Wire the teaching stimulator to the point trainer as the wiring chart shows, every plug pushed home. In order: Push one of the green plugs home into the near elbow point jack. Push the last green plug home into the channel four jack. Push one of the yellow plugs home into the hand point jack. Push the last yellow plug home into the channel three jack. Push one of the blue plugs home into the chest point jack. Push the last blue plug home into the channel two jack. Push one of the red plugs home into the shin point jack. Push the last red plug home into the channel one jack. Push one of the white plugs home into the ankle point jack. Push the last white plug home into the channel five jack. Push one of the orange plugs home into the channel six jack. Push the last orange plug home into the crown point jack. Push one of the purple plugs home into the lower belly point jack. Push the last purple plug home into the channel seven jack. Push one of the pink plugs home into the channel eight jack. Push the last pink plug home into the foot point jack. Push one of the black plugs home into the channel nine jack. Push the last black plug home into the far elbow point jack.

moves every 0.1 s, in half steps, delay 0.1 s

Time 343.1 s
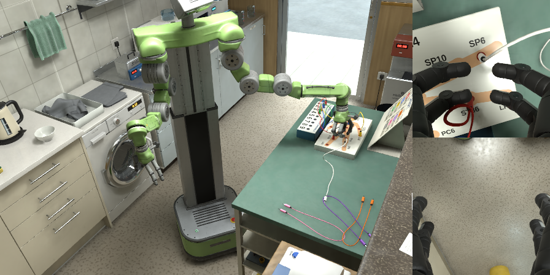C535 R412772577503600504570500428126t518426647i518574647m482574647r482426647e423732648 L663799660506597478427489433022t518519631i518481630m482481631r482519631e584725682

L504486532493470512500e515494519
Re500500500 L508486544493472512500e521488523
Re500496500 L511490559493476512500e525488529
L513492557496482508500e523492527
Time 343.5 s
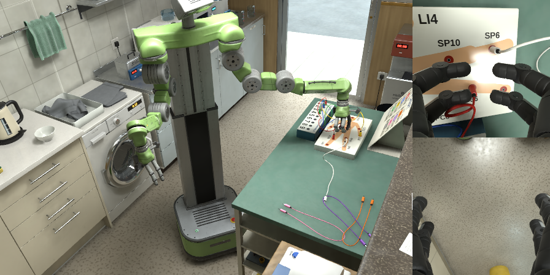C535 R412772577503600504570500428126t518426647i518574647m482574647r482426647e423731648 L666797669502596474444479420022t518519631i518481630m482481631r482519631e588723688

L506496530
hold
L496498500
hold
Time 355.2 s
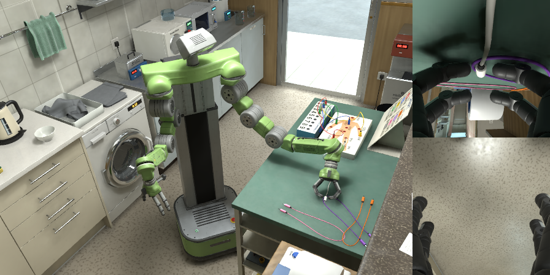C535 R412821577503600503570500428126t518426647i518574647m482574647r482426647e423781648 L615821564472569434592500461022t518519630i518481630m482481631r482519631e572787652

L494496502t500497500i500502500m500503500r500497500
Lt500494500i500504500m500505500r500495500
Lt500495500i500505500m500505500r500495500
Lt500496500i500505500m500505500r500495500
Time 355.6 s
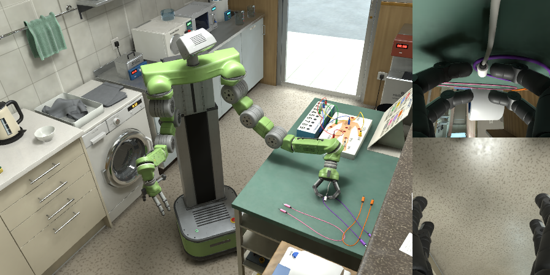C535 R412821577503600504570500428126t518426647i518574647m482574647r482426647e423781648 L615821564472569434592500461014t518514630i518484630m482485631r482515631e571788652

Li500505500m500505500r500495500
Lt500497500i500505500m500505500r500495500
Lt500502500i500505500m500505500r500495500
Li500505500m500505500r500495500
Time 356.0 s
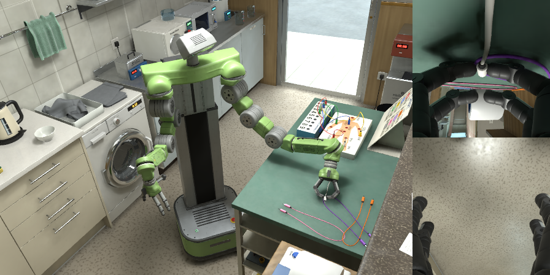C535 R412821577503600504570500428126t518426647i518574647m482574647r482426647e423781648 L615821564472569434592500461009t518513631i518488631m482491631r482510631e571788652

Li500500499m500505500r500495500
Lm500505500r500495500
Lm500506500r500494500
Li500499500m500506499r500494499
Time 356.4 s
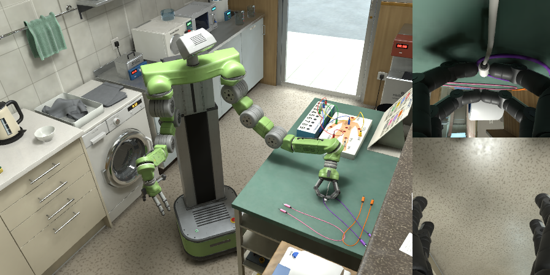C535 R412821577503600504570500428126t518426647i518574647m482574647r482426647e423781648 L615821564472569434592500461011t518515631i518488630m482494632r482506632e571788652

Lt500496498i500504498m500505496r500495496
Lt500491496i500511495m500511491r500489491
L498496502t500488494i500516491m500516487r500484487
L498490502m500517488r500483488
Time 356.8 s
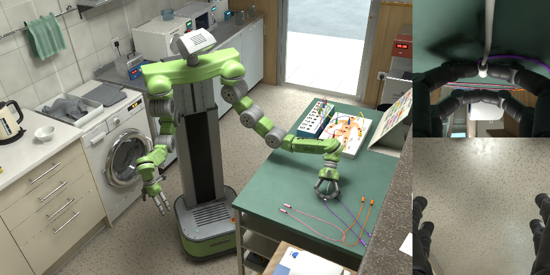C535 R412821577503600504570500428126t518426647i518574647m482574647r482426647e423781648 L615821564472569434592500461006t518512630i518490630m482495631r482506631e571788652

L498482500i500515491
L498474500t500490494
L498466502
L498456502
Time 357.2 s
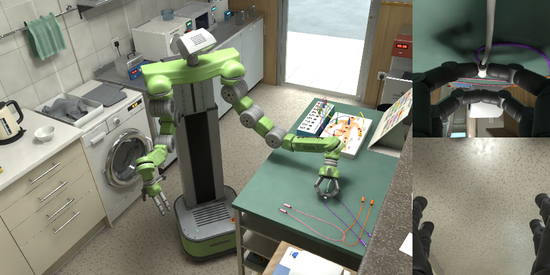C535 R412821577503600504570500428126t518426647i518574647m482574647r482426647e423781648 L615816564472569434592500461006t518512630i518490630m482495631r482506631e572787651

L498454502
L498468500
hold
L500496502
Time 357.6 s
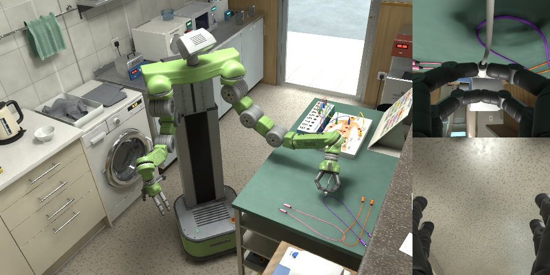C535 R412821577503600504570500428126t518426647i518574647m482574647r482426647e423781648 L615810564472569434592500461006t518512630i518490630m482495631r482506631e572785651

hold
L500496504502500498500
L499490518508498492500
L502482538517498487500
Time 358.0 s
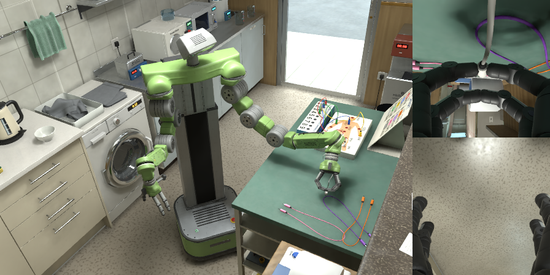C535 R412821577503600504570500428126t518426647i518574647m482574647r482426647e423781648 L615809566474572436592499461006t518512630i518490630m482495631r482506631e572785651

L507480562523496483500
L512480583525494481500
L515482597525492483500
L519482603523492485500
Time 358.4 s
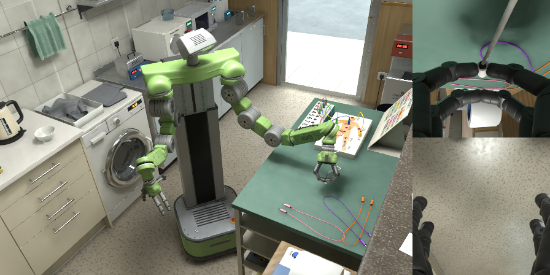C535 R412821577503600504570500428126t518426647i518574647m482574647r482426647e423781648 L618805583487584448593492465006t518512630i518490630m482495631r482506631e570787655

L519484607523492487500
L519484607525492487500
L519486607525492489500
L519486605525492489500
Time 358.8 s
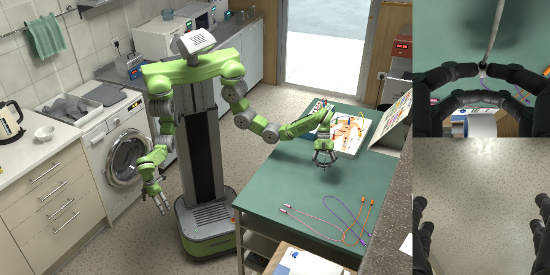C535 R412821577503600504570500428126t518426647i518574647m482574647r482426647e423781648 L623802606499592462595488470006t518512630i518490630m482495631r482506631e567786663

L519488607524492491500
L519488609524492491500
L519488609524492493500
L519490607524490493500
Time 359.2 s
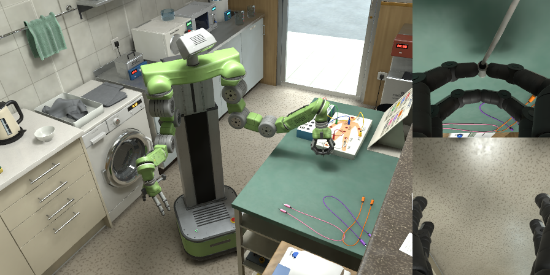C535 R412821577503600504570500428126t518426647i518574647m482574647r482426647e423781648 L628800630508597478595486474006t518512630i518490630m482495631r482506631e563779671

L519490607524490493500
L521490607524490495500
L521490607524492495500
L519492609526492495500
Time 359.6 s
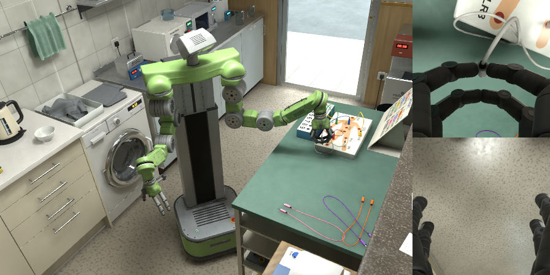C535 R412821577503600504570500428126t518426647i518574647m482574647r482426647e423781648 L633798654514599496597486478006t518512630i518490630m482495631r482506631e561774677

L517492609526490497500
L519492609526490497500
L519492607526490497500
L519494607528490499500
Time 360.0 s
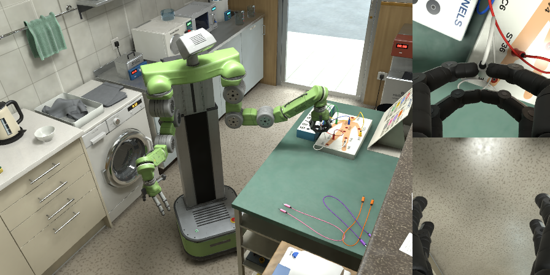C535 R412821577503600504570500428126t518426647i518574647m482574647r482426647e423781648 L638796677515598515598487483006t518512630i518490630m482495631r482506631e562772681

L519494607528490499500
L519496607528492499500
L519498609530492501500
L519498609532490502500
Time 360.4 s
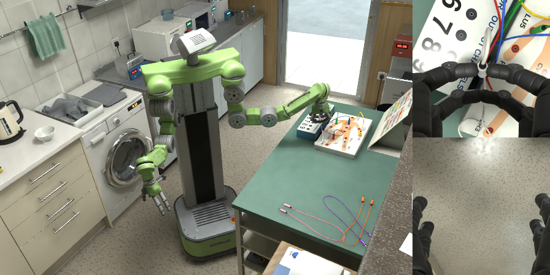C535 R412821577503600504570500428126t518426647i518574647m482574647r482426647e423781648 L643796701513593536599491487006t518512630i518490630m482495631r482506631e568776685

L517500607534490504500
L515504601534492506500
L512510585536494506500
L507514564534496506500
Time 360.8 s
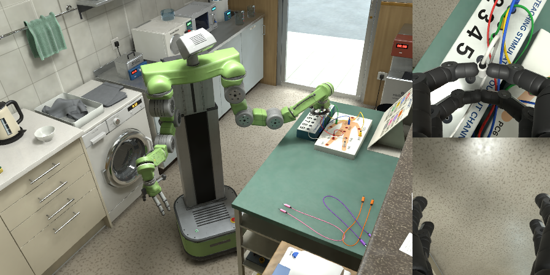C535 R412821577503600504570500428126t518426647i518574647m482574647r482426647e423781648 L647797723506581558600498492006t518512630i518490630m482495631r482506631e576783688

L502510534522498503500
hold
L498498502
L498498502502500498500t500491495i500514492m500515490r500485490
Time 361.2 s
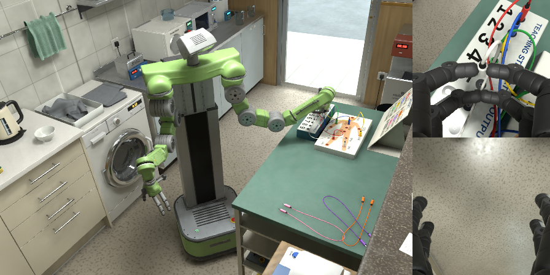C535 R412821577503600504570500428126t518426647i518574647m482574647r482426647e423781648 L647798727504576565600500493006t518512630i518490630m482495631r482506631e576786688

Lt500494497i500509496m500511494r500489494
Lt500495498i500508497m500509495r500491495
hold
Li500508496m500510495r500490495
L496502502i500509495m500510494r500490494
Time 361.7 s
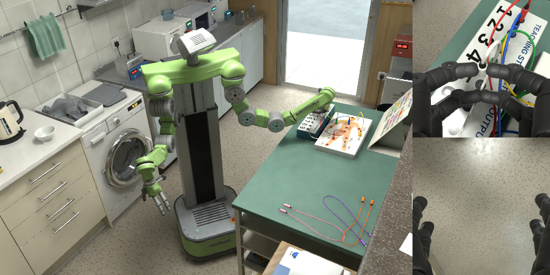C535 R412821577503600504570500428126t518426647i518574647m482574647r482426647e423781648 L647798727505575566600500493006t518512631i518490631m482495631r482506631e576786688

L494512502t500494497m500511494r500489494
L492520500
L492520500t500494496
L492520500i500510494m500512493r500488493
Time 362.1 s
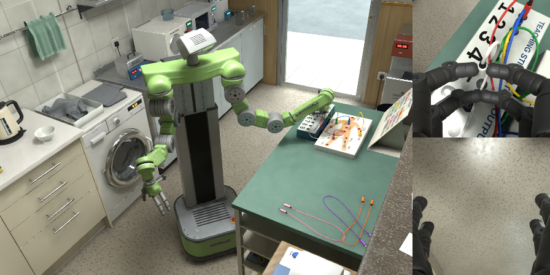C535 R412821577503600504570500428126t518426647i518574647m482574647r482426647e423781648 L646801727505575566600500493006t518512631i518490631m482495632r482506632e574789688

L494520500t500493496
L498516498i500511494
L504506496r500487492
L510500493498500500500t500492496i500512494m500513492r500486492
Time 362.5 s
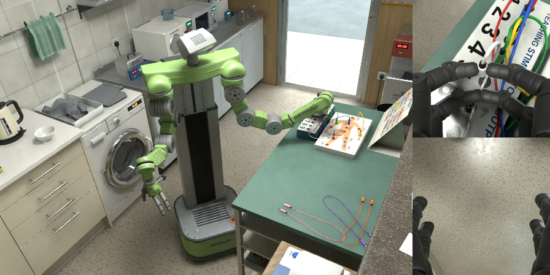C535 R412821577503600504570500428126t518426647i518574647m482574647r482426647e423781648 L646805727505575566600500493006t518512631i518490631m482495632r482506632e573790687

L514500493t500491494i500514492m500515490r500485490
L514500493t500490494i500515491m500516489r500483489
L512500493i500516490m500517488
L506498496i500517490m500518488r500482488
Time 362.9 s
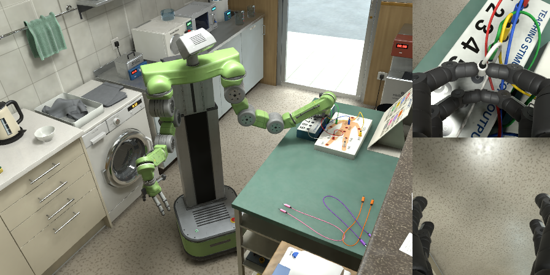C535 R412821577503600504570500428126t518426647i518574647m482574647r482426647e423781648 L649805725504575565600500494006t518511631i518489631m482495632r482505632e576788687

L494494504t500489494
L481492511
L477492515
L481496511500500500500
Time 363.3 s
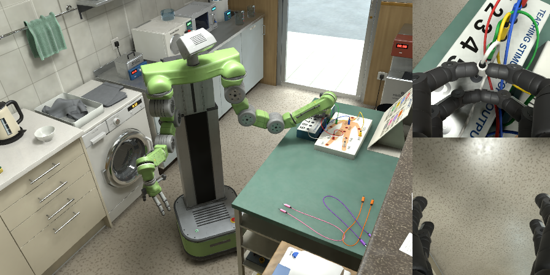C535 R412821577503600504570501428126t518426647i518574647m482574647r482426647e423781648 L648804726505576565600500493006t518511631i518489632m482495632r482505632e574789687

L490500505
L496504502
L498502502
hold
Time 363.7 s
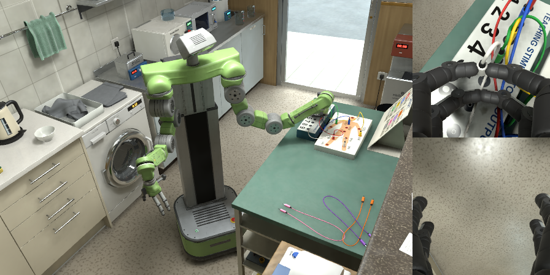C535 R412821577503600504570500428126t518426647i518574647m482574647r482426647e423781648 L646805727505576565600500493006t518511631i518489632m482495632r482505632e573790688

hold
L502496494t500490494i500516490m500517489r500483489
L505494488t500492495i500514492m500515491r500485491
L502496490t500493495i500512493m500513492r500487492
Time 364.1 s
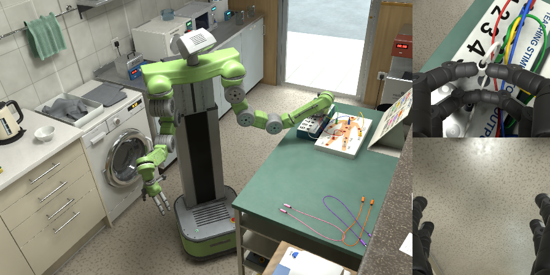C535 R412821577503600504570500428126t518426647i518574647m482574647r482426647e423781648 L647805726504576565600500493006t518511631i518489632m482495632r482506632e574789687

Lt501494496i500511494m500512493r500488493
Li500510495m500511494r500489494
Lt500495497i500509495
Lm500510494r500490494
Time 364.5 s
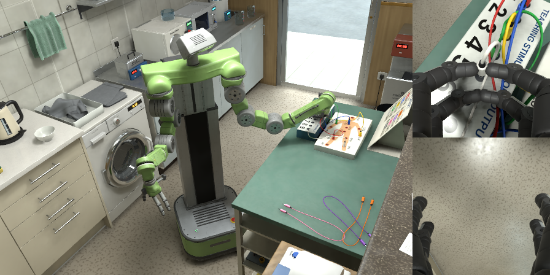C535 R412821577503600504570500428126t518426647i518574647m482574647r482426647e423781648 L647804725504576565600500493006t519511631i518489632m482495632r482506632e574789687

Li500508495
L496502502i500508496m500509495r500490495
L496506502r500491495
L498510502
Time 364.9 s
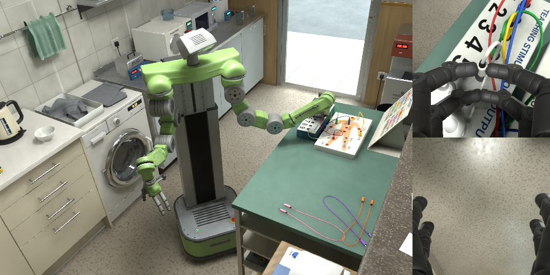C535 R412821577503600504570500428126t518426647i518574647m482574647r482426647e423781648 L647805725504576565600500493006t518511631i518489632m482495632r482506632e574789687

L498506500492500500500t500496497
L498502498482500501500
L498502496480500501500
L498500496480500501500
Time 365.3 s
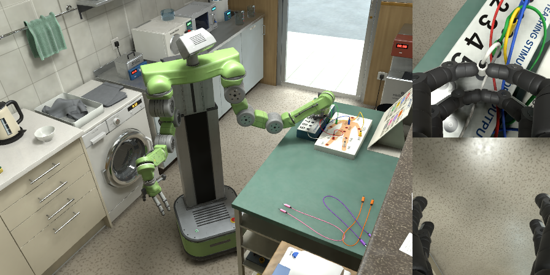C535 R412821577503600504570500428126t518426647i518574647m482574647r482426647e423781648 L647806724504581559600500493006t518512631i518489631m482495632r482506632e575787689

hold
hold
L500502502498500500500
hold
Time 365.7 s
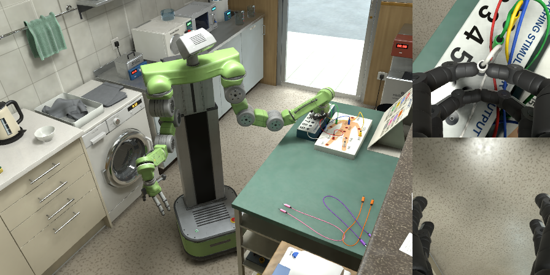C535 R412821577503600504570500428126t518426647i518574647m482574647r482426647e423781648 L647806724504584553600500493006t518512631i518490631m482495632r482506632e575786690

hold
L498500502
hold
hold
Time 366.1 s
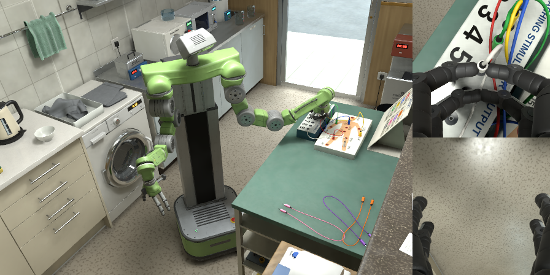C535 R412821577503600504570500428126t518426647i518574647m482574647r482426647e423781648 L647806724504585553600500493006t518512630i518490631m482495632r482506632e575786690

L498504502498500500500t501494497i500509495m500511494r500489493
L498506500494500500500t501490494i500516490m500517488r500482488
L498508500494500502500t500485490i500523484m500524481r500476481
L498510502494500502500t500484490i500524483m500525480r500475480
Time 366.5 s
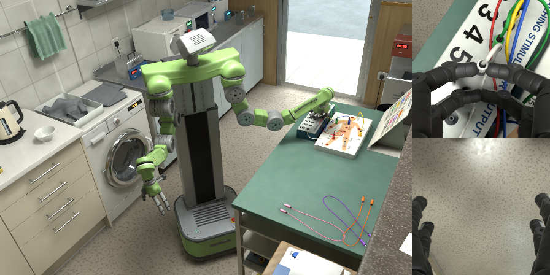C535 R412821577503600504570500428126t518426647i518574647m482574647r482426647e423781648 L647806723504586551600500493006t519511630i518489631m482495631r482505632e575785690

L498512502492500500500
L498510500492500500500
L498512500
hold
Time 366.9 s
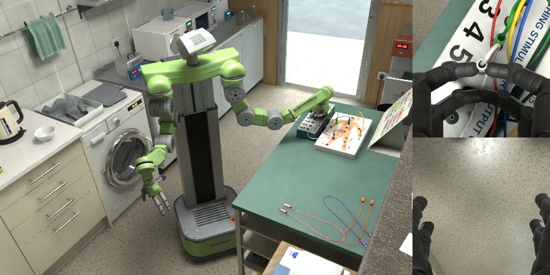C535 R411821577503600504570500428126t518426647i518574647m482574647r482426647e423781648 L647807723504588547600499493006t519511630i518489631m482495631r482505631e575785691

hold
L500512500488500503500
L500514498480500503500
L500514498484500501500
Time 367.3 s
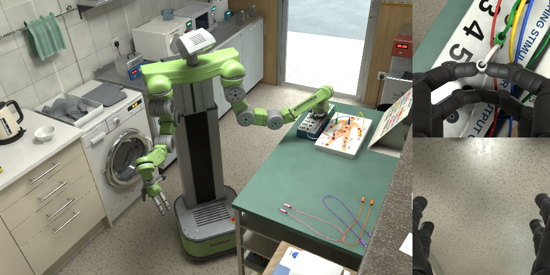C535 R411821577503600504570500428126t518426647i518574647m482574647r482426647e423781648 L647807723503590543600500493006t519511630i518489631m482495631r482505631e575783693

hold
hold
hold
Re500502500 L500508500t499486491i500522485m500522484r500478484e496494502
